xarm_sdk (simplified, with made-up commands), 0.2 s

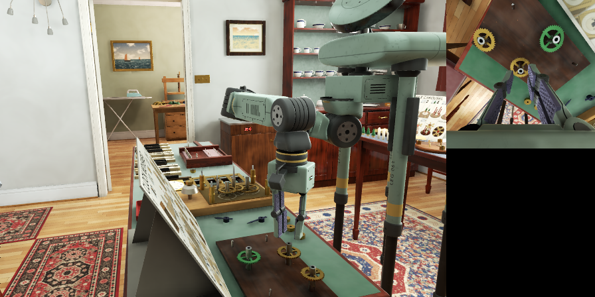R 573 352 94, 0 0 -100, 66 -75 0, 28. Base. Camera 865 943 415, -24 -95 -22, -97 25 -2
arm.set_servo_cartesian([572.8, 352.3, 94.1, 179.9, -0.1, 41.6])
arm.set_gripper_position(199)
base.move(0.0, 0.0, 0.0)

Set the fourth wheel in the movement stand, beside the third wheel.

arm.set_servo_cartesian([572.8, 352.3, 72.1, 179.8, -0.1, 41.6])
base.move(0.1, 0.0, 0.0)
